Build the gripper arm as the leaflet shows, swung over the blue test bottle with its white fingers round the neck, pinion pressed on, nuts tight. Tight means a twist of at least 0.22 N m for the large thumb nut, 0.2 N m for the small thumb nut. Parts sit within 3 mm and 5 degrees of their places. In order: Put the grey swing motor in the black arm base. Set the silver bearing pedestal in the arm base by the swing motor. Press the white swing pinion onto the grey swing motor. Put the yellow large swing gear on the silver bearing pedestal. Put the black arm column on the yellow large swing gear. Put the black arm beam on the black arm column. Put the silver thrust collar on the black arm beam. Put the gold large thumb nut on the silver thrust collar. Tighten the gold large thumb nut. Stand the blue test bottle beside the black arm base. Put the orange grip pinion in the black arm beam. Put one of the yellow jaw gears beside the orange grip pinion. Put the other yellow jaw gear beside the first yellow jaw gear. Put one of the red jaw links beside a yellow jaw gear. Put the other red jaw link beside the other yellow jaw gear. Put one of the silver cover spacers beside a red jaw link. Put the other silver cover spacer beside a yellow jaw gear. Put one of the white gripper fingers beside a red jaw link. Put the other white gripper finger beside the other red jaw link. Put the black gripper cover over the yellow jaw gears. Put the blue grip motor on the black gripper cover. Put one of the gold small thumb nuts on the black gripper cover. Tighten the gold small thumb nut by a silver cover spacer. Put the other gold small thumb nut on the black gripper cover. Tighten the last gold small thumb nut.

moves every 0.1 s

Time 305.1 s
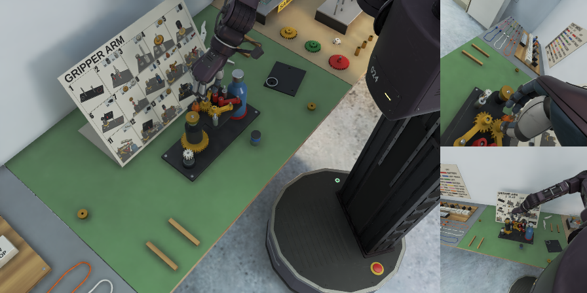C558 R495704422499600497423497436020t512523604i520556605m505556605r492534556l482532550e540637495

R489496530502500499500
R491498523502500500500
R493498517
R497499509501500500500
R499500503
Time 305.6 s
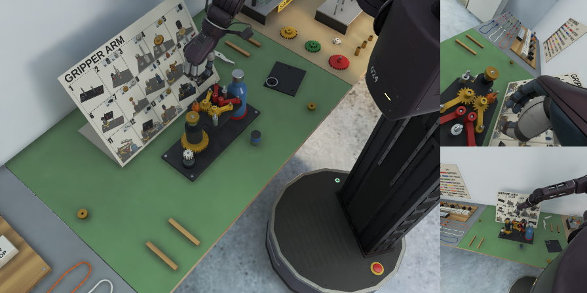C558 R491702434500600499423499436020t512523604i520556605m505556605r492534556l482532550e547637500

hold
hold
hold
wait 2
R501500498
hold
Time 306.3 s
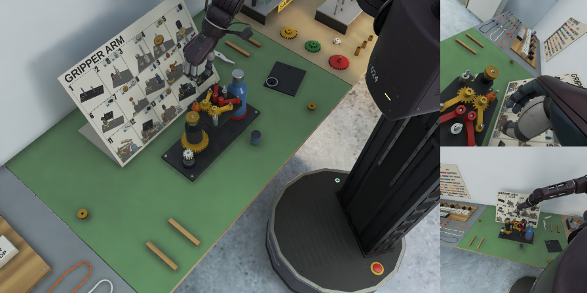C558 R491703434500600500423499436020t512523604i520556605m505556605r492534556l482532550e546637500

hold
hold
R503506498500507500500
R506512497501514500500
R507516496501520500500
R507516495500524500500
